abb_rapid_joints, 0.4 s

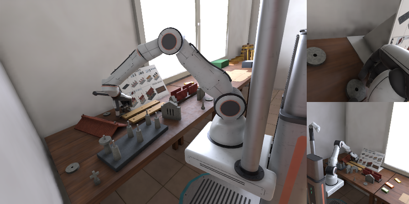R joints -21 33 89 -63 66 89, 720 115 811, 7 3 -100, 50 -87 1, 31, tips 23 30 158, 23 103 160, 9 62 105, -14 57 94, -30 56 85. Torso joints 387. Base. Camera -101 631 1255, 64 -67 -38, -75 -65 -13
MoveAbsJ [-20.8,33.1,88.7,-63.3,66.5,89.5], vmax, fine, tool0;
g_MoveTo 31.4;
Set_thumb [22.7,29.9,158.3];
Set_index [22.8,103.1,160.1];
Set_middle [8.9,62.1,105.4];
Set_ring [-13.9,57.1,93.7];
Set_little [-29.9,55.5,84.7];
Set_torso [387.1];
Set_base [0.0,0.0,0.0];

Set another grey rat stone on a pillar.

MoveAbsJ [-20.8,34.0,89.2,-63.6,65.3,91.0], vmax, fine, tool0;
g_MoveTo 31.8;
Set_thumb [22.6,29.1,158.7];
Set_index [22.8,103.0,160.2];
Set_middle [8.9,62.1,105.5];
Set_ring [-14.0,57.6,93.5];
Set_little [-29.5,55.6,84.9];
Set_base [-0.2,0.2,0.0];
